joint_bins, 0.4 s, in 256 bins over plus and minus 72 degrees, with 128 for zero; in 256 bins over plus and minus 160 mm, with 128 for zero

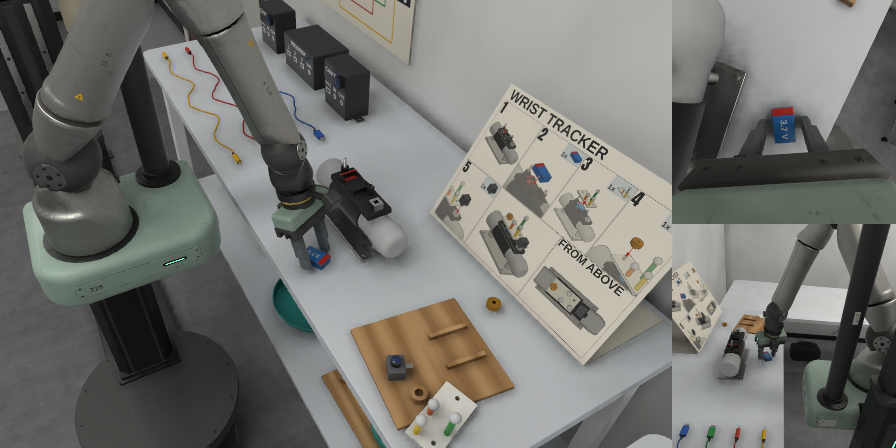R joints -60 27 8 134 -63 15 101, 226 357 18, 23 12 -97, 46 -89 0, 48. Torso joints 471. Base. Camera 902 42 776, -65 35 -68, 47 88 0

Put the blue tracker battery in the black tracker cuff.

128 128 128 128 128 128 128 19 128 128 128 128
